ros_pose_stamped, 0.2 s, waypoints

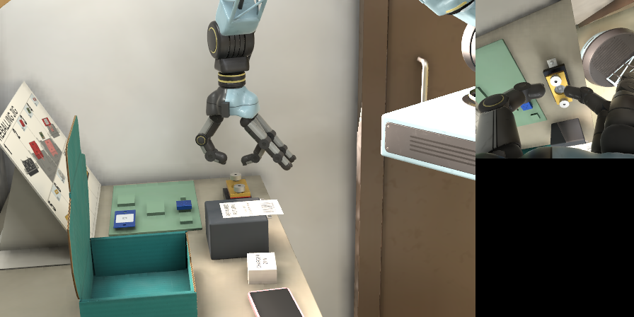R 563 255 83, 0 0 -100, -83 -56 0, 32, tips 0 -29 158, 30 121 160, 0 26 160, -30 125 157. Camera -705 1350 642, 72 -62 -31, -66 -75 -3
pose: {position: {x: 0.5625, y: 0.2547, z: 0.0828}, orientation: {x: -0.882, y: 0.471, z: 0.001, w: 0.002}}
gripper: {position: 0.0315}
thumb: {thumb_x: 0.0000, thumb_y: -0.0286, thumb_z: 0.1578}
index: {index_x: 0.0303, index_y: 0.1214, index_z: 0.1600}
middle: {middle_x: 0.0000, middle_y: 0.0262, middle_z: 0.1598}
ring: {ring_x: -0.0303, ring_y: 0.1248, ring_z: 0.1569}

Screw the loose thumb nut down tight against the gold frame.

pose: {position: {x: 0.5625, y: 0.2560, z: 0.0896}, orientation: {x: -0.961, y: 0.278, z: 0.001, w: 0.001}}
gripper: {position: 0.0318}
thumb: {thumb_x: 0.0000, thumb_y: -0.0284, thumb_z: 0.1578}
index: {index_x: 0.0303, index_y: 0.1257, index_z: 0.1557}
middle: {middle_x: 0.0000, middle_y: 0.0259, middle_z: 0.1597}
ring: {ring_x: -0.0303, ring_y: 0.1240, ring_z: 0.1573}
